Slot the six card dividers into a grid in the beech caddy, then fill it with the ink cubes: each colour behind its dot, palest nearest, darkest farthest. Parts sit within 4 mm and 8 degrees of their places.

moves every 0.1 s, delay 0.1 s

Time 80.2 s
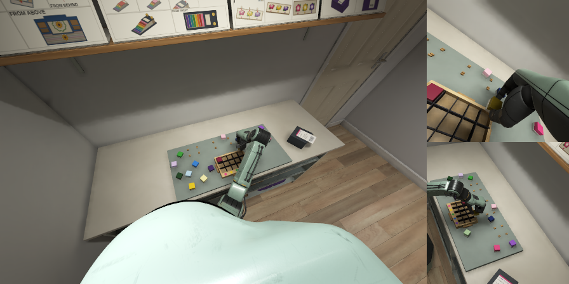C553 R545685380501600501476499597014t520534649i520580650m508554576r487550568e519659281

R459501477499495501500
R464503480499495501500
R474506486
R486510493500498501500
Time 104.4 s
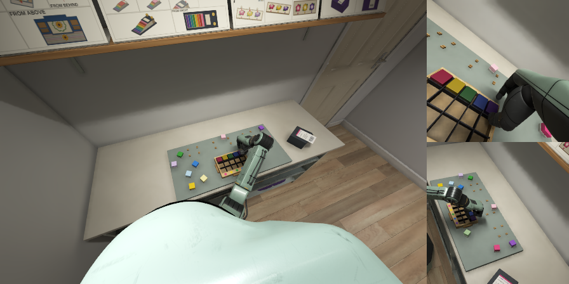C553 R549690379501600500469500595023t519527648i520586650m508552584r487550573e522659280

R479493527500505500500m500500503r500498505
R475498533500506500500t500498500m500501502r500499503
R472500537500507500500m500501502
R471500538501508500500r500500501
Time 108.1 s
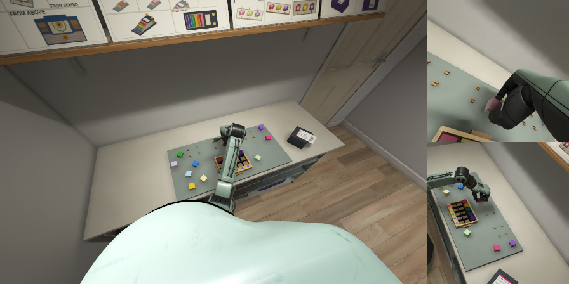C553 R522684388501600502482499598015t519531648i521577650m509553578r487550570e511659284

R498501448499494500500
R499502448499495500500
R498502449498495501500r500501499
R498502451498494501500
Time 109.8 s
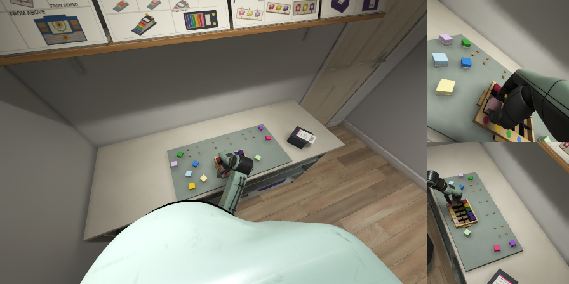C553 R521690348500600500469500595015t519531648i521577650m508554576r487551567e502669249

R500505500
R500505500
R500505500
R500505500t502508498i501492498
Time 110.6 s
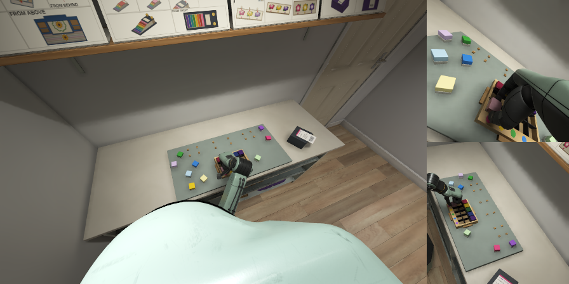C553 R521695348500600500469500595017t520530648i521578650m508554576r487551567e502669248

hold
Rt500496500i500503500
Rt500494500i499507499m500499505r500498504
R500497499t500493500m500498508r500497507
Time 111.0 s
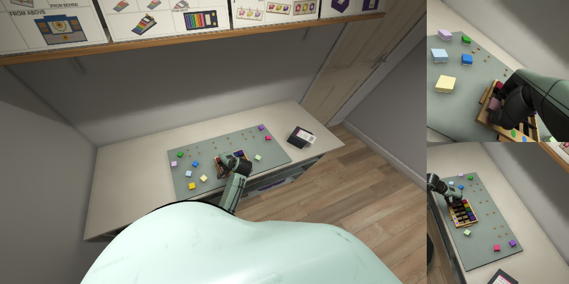C553 R521695348500600500469500595019t520530648i521580650m508554576r487551567e502669248

R499489499t500494501i499504500m500498509r500498509
R497484498500499500500t500499500m499500507r500499507
R493486497500497499500t500502500i500499500m499501505r500500505
R487491494500494500500t500502500i500501500m500500503r500500503
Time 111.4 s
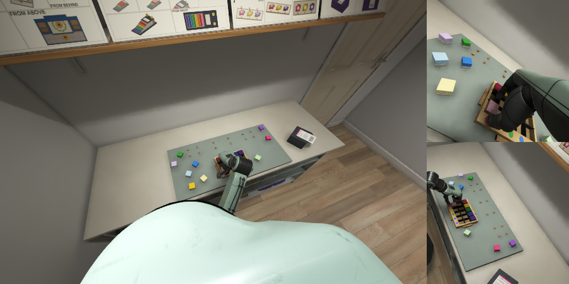C553 R520691347500600500469500595028t519523649i520587650m508552586r487548576e502669248

R479495491500489500500m500500502r500500502
R471498487500485500500i500501500
R465500484500483500500
R463501483500483500500
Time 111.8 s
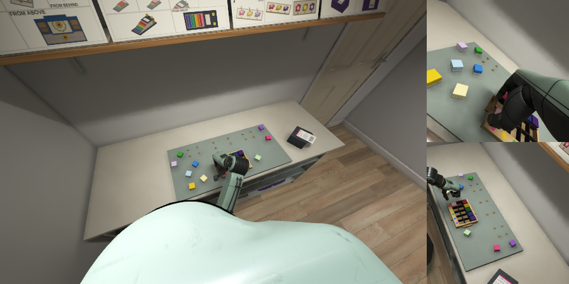C553 R511688343501600501455500589026t520525649i520588650m508552589r487548579e501669247

R464500483500483500500
R469501485500484501500
R476502489500487501500
R484505493499492501500
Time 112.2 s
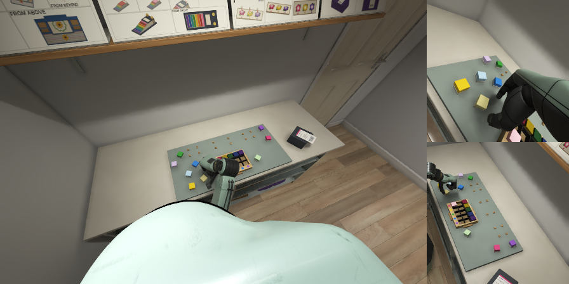C553 R496688336501600501433500575026t520525649i520588650m508552589r487548579e499669242

R491508496499496501500
R496508498
hold
R500501500
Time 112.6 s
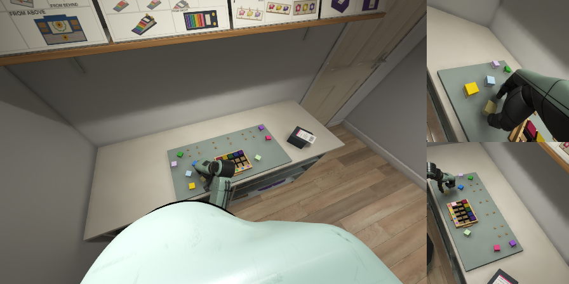C553 R491691334501600501428500569026t520525649i520588650m508552589r487548579e499669240

hold
hold
R501507501
R501514501t500502500i500499500
R500513500500501500500t500505500i500495500
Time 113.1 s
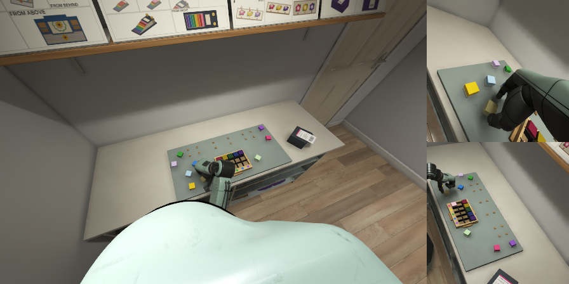C553 R491693334501600500428500569026t520525649i520588650m508552589r487548579e498669240

R500510499t500505500
Rt500505500i500495500
R500501500t499504500i500495500
Rt499504500i500495500
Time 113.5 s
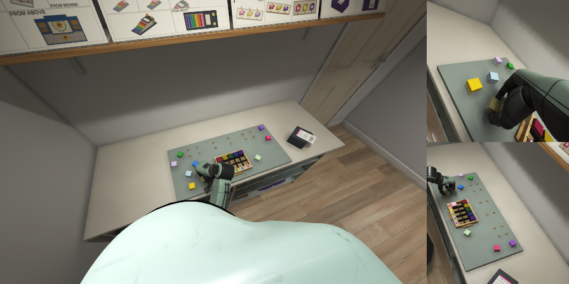C553 R491697334500600500428500570019t520530649i520583650m508552589r487548579e498669238

Rt500504500i501495500
R500496500t500502499i500498499
R500491500t501506498i501493498m500500499r500500498
R500485500t501511497i501489497m500500496r500500496
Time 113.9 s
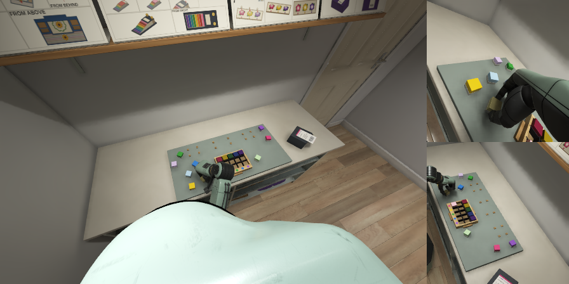C553 R491696334501600500428500570015t519532649i520580650m508552589r487548579e498669238

R501480500t502512497i502488497
R504477502500501500500m500500496r500500496
R509479504500502500500m500500496r500500497
R519486508500506500500m500500496r500500497
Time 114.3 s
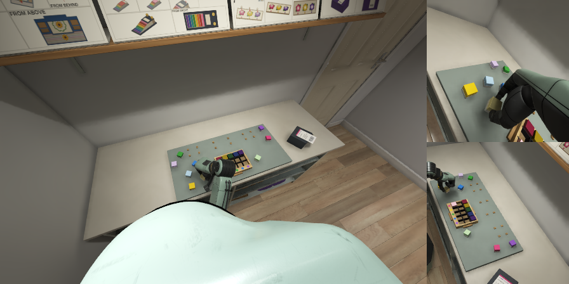C553 R492688334501600501429500570014t520533648i521579650m508552585r487548575e499669241

R529494513500511500500m500500496r500501497
R539498518500515500500
R546501520500516500500m500500496r500501497
R549501521500517499500
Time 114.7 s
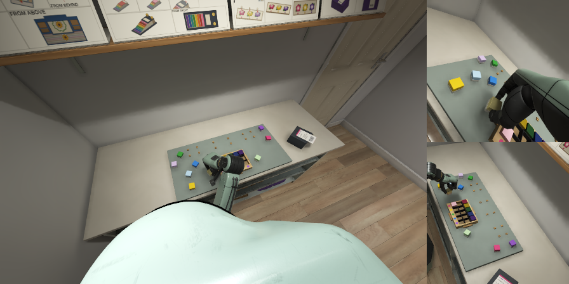C553 R504684340500600501440499580014t520533648i521579650m508552580r487549571e501669247

R547501520500516499500m500501497r500501497
R540502517500514499500
R530503514500512499500
R518507509500507499500m500501499r500502499
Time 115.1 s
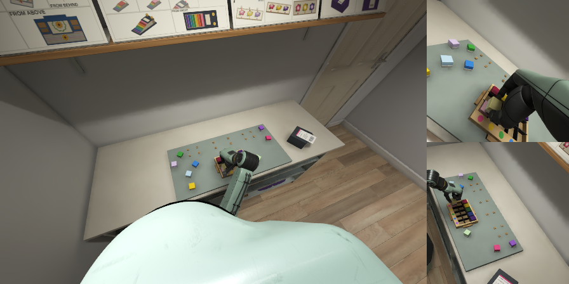C553 R524685348500600500461500592014t520533648i521579650m508553576r487550568e506668255

R508510504
R502507501
hold
R500500499
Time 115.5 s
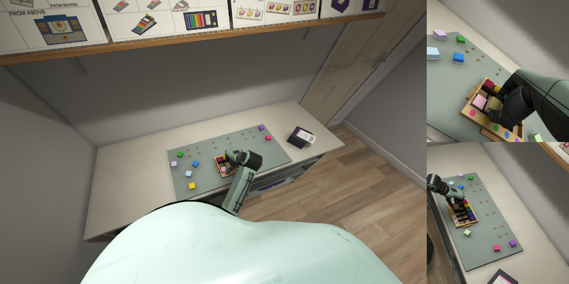C553 R529688351501600500466500594015t520533648i521579650m508554576r487552567e507668256

hold
R500500500500501500500
R500502500501502500500
R500503499501503500500
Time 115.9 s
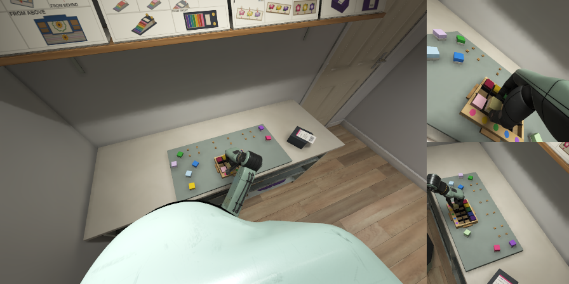C553 R530688351501600500467500594015t520533648i521579650m508554576r487552567e507668256

R501504499
R501504500
R500505500
R500505500
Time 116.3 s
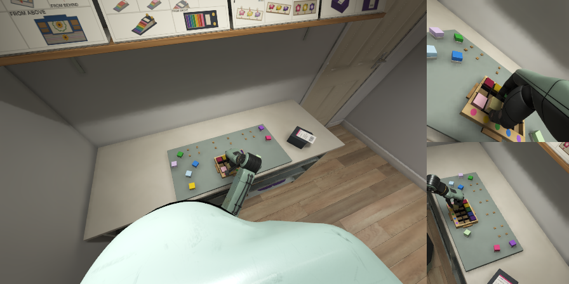C553 R530690350501600501469499595015t520533648i521579650m508554576r487552567e506668254

R500505500
R500505500
R500505500
R500505500t501509498i501491498
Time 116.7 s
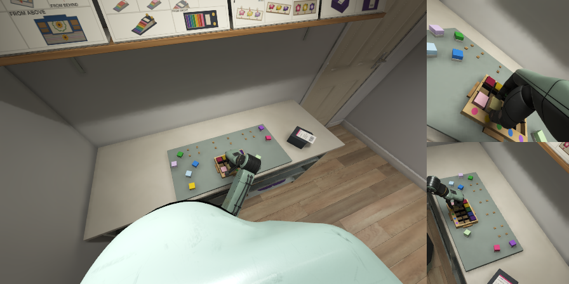C553 R530692350501600501469499595015t520533648i521579650m508554576r487552567e505668253

R500505500t500503499i500497499
R500505500t500499500i500501500
hold
Rt500499500i500501500
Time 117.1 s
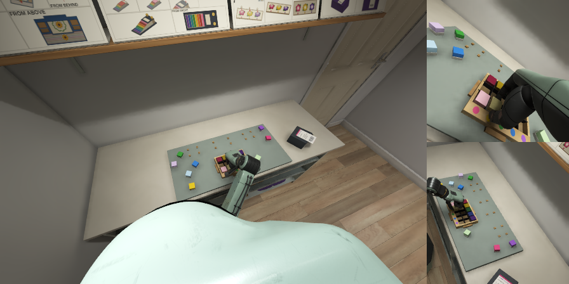C553 R530695350501600501469499595016t520532648i521580650m508554576r487552567e505668252

Rt500499500
Rt500497500i500503500
Rt500496500
Rt500495500
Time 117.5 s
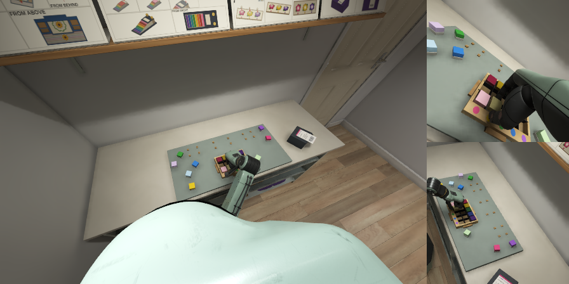C553 R530695350501600501469499595018t520531648i521582650m508554576r487552567e505668252

hold
hold
R500492500
R502484500
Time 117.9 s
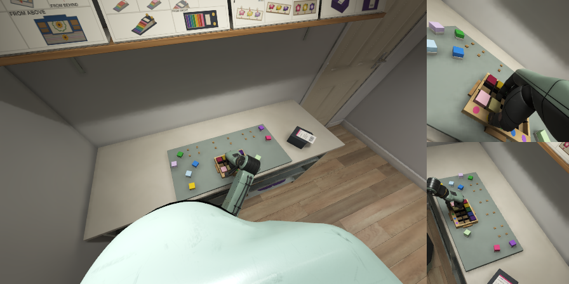C553 R530695350501600501469499595023t520527648i521584650m508554576r487552567e505668252

R507484502500498500500t500500501i499501500m500499506r500498505
R512489505500495500500t500499501i499502500m500498509r500498506
R522493510500491500500i499503500m500499510r500499506
R532497513500487500500t500499500m500500507r500499506
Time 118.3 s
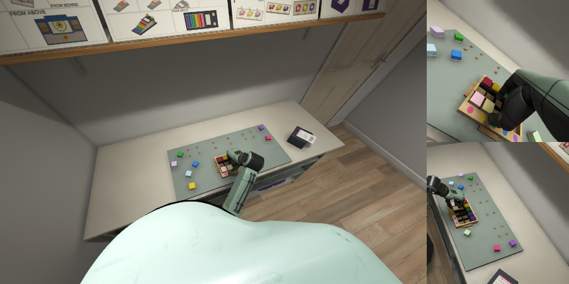C553 R533689351501600501466499594024t520526649i520585650m508553581r487550571e508668257

R540500516500484500500m500499504r500499506
R544500518500483500500m500500503r500498505
R545499518499483500500
R544499517499483500500
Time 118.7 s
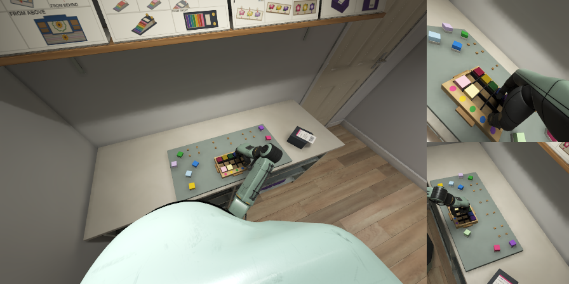C553 R549688358500600502445499584025t519525649i520587650m508552588r487549578e521662271

R541499515500485499500
R537499514500486499500m500500501
R532501513500487499500
R526502511500489499500
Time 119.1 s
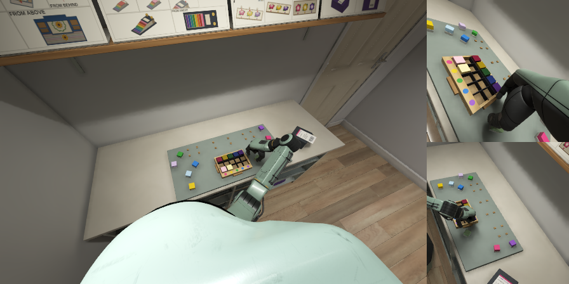C553 R568688365500600501426500568026t519525649i520588650m508552589r487548579e538651286

R517505507500493499500
R509508503
R503508501
hold
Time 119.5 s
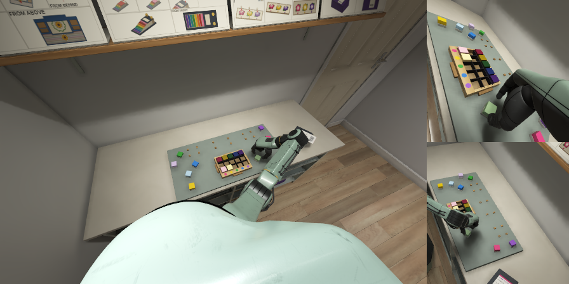C553 R576690368500600500419500559025t519525649i520588650m508552589r487548579e545643292

hold
R500501500
R500505500500499500500
R499509500500499501500
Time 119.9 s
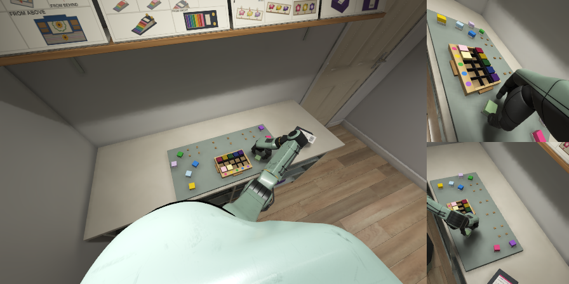C553 R576691369501600501419500559025t519525649i520588650m508552589r487548579e546643292

R499509500
R500508500t500502500i500499500
R500507500t500505500i500495500
R500506500
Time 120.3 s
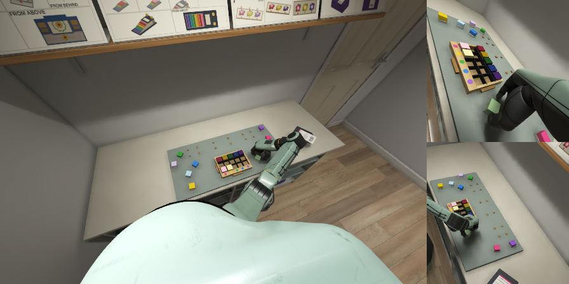C553 R576695369500600501419500558025t519526649i520588650m508552589r487548579e546643292

Rt500504500i500495500
R500501500t500504500i501495500
Rt500504500i501495500
R500499500t500504500i501495500
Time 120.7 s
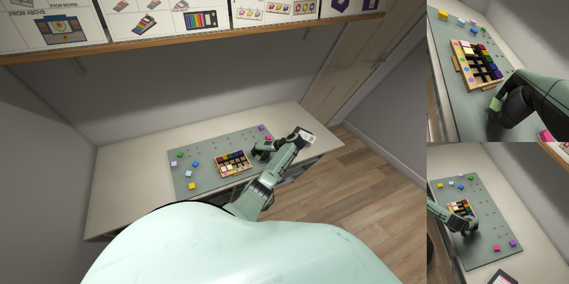C553 R576697369500600501419500558017t520531649i520582650m508552589r487548579e546643292

R500496500t500502499i500498499
R500492500t500506498i500493498m500500498r500500498
R500487500t501511497i501489497m500499496r500500496
R499483500t501512497i502488497
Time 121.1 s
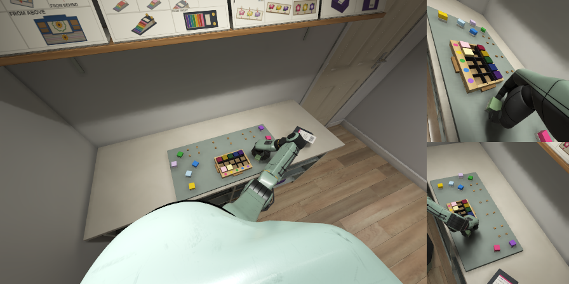C553 R576695369500600501419500558015t520532648i520580650m508552589r487548579e546643292

R497479499m500500496r500500496
R495478498m500500496r500500497
R492483496500503500500m500500496r500500497
R487491495500507500500m500500496r500501497
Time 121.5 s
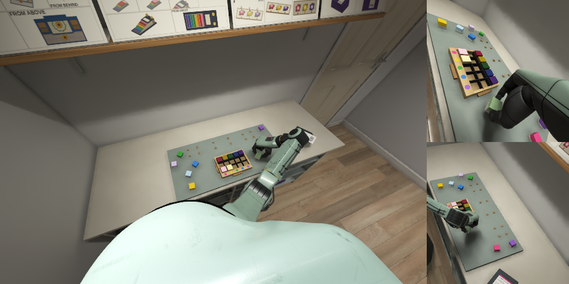C553 R575687368500600501419500558013t520533648i521579650m508552584r487548574e545643292

R479497491500511500500
R471499488500514500500m500500496r500501497
R466501486500516500500
R464501486500517501500m500501497r500501497
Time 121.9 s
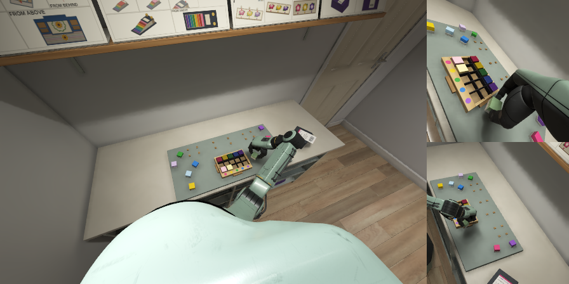C553 R566684365501600501429500570013t520533648i521579650m508552580r487549571e537652285

R463501485500517501500
R464502485500516500500
R466502486500515500500m500502499r500502499
R469501488499514501500
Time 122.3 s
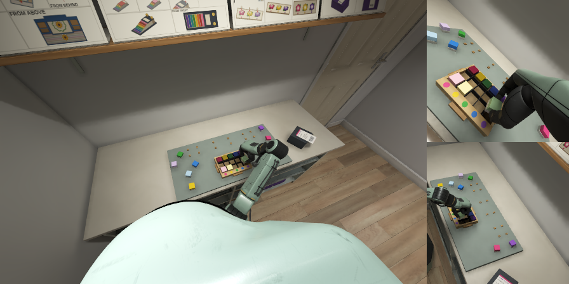C553 R550684358501600501450500586014t520533648i521579650m508553577r487550568e522662271

R476502491499512501500
R485504494500508500500
R491508496500504500500
R495510498
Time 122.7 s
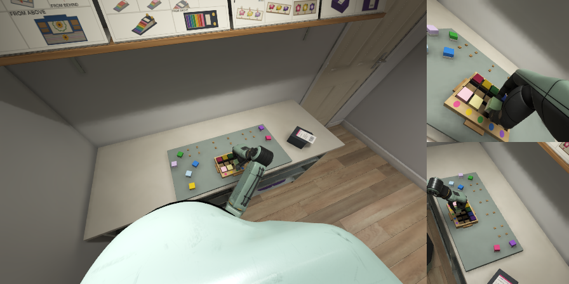C553 R540685354501600501466500594015t520533648i521579650m508554576r487552567e512666262

R498507499
hold
hold
hold
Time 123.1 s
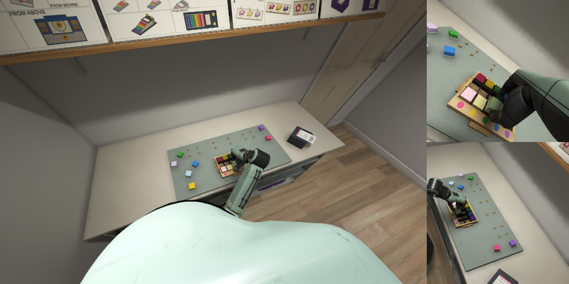C553 R538688353501600500467500595015t520533648i521579650m508554576r487552567e511667260

R501501500
R501503501500501501500
R501504501
R501504500
R500505500
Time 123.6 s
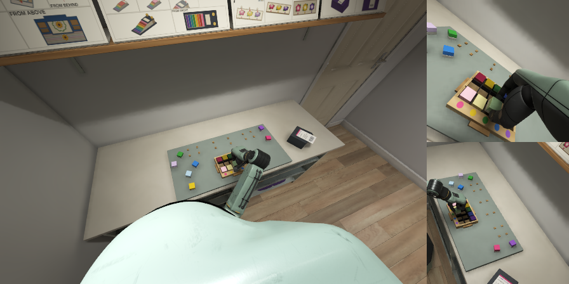C553 R539689354500600500468500595015t520533648i521579650m508554576r487552567e511667260

R500505500
R500505500
R500504500
R500504500
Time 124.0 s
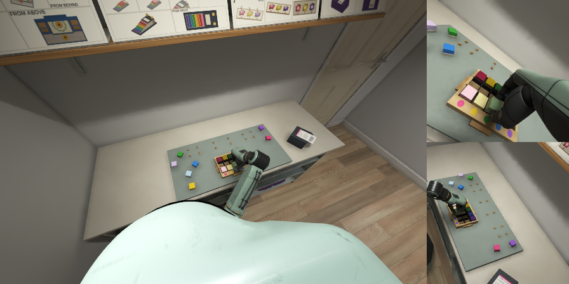C553 R539692354500600500468500595015t520533648i521579650m508554576r487552567e510667259

R500505500t502512497i501489497
R500505500t501506499i500494499
R500504500t499500500i501500500
R500503500t500499500i501500500
